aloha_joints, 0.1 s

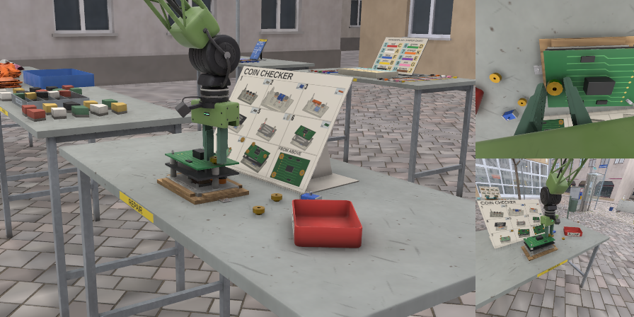R joints -1 39 100 0 41 -12, 869 14 932, 0 0 -100, -24 97 0, 32. Torso joints 603. Base. Camera 264 -1069 1245, 51 83 -24, 85 -52 0
[-0.018, 0.682, 1.739, -0.004, 0.719, -0.216, 0.30, 0.603, 0.000, 0.000, 0.000]

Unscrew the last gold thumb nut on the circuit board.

[-0.017, 0.683, 1.737, 0.002, 0.725, 0.142, 0.30, 0.603, 0.000, 0.000, 0.000]
